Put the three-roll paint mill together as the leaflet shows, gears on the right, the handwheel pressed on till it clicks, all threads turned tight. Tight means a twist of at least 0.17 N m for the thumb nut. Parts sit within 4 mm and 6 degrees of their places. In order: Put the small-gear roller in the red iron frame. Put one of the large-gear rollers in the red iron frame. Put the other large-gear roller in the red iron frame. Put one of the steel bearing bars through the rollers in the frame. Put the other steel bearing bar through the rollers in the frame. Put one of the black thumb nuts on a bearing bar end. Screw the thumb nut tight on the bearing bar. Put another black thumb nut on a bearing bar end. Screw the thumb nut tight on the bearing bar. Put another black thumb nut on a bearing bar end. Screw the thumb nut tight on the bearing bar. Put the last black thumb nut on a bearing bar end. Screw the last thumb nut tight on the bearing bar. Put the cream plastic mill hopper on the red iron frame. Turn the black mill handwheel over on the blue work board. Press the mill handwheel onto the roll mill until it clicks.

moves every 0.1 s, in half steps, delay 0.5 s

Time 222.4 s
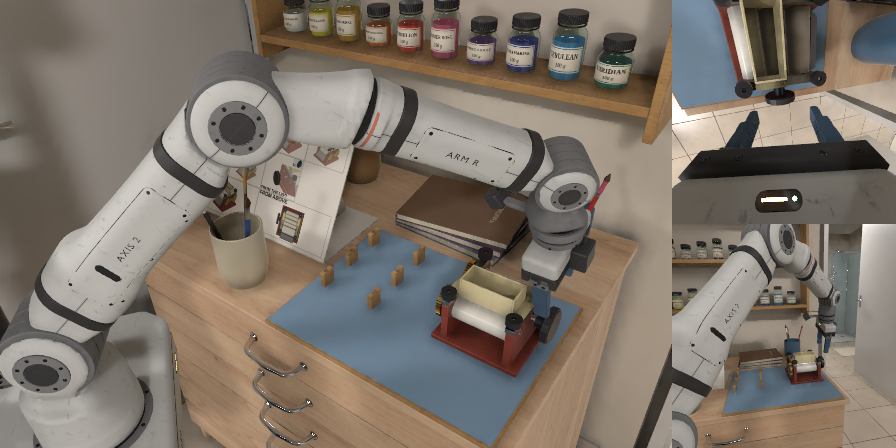C534 R566647411516596521559474576070e470561389

done
